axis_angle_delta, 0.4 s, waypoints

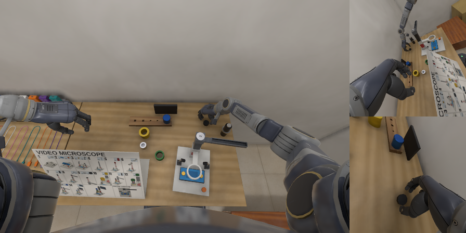R 534 -187 44, -10 -11 -99, 63 76 -15, 48, tips 15 15 125, 24 79 125, 6 78 125, -10 40 66, -21 39 59. L 323 331 371, 0 0 -100, -36 93 0, 34, tips 15 -22 124, 24 -71 126, 6 -71 125, -10 -40 66, -21 -39 60. Base. Head 0 60. Camera 100 1 854, 49 0 -87, 0 -100 0

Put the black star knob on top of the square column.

right position: -0.2 -0.3 -2.5; rotation: 0.25 -0.86 -0.44 0.2; gripper: 3.7; thumb: 0.0 0.6 0.0; index: 0.0 -0.6 0.0; middle: 0.0 -0.6 0.0; ring: 0.0 0.0 -0.1; little: 0.0 0.0 0.0
left position: 0.0 0.0 0.0; gripper: 3.4; thumb: -0.1 0.0 0.0; middle: 0.0 -0.1 0.0; ring: 0.0 0.0 0.0; little: 0.0 0.0 0.0
base: 0.0 0.0 0.0
head: 0.1 -0.1
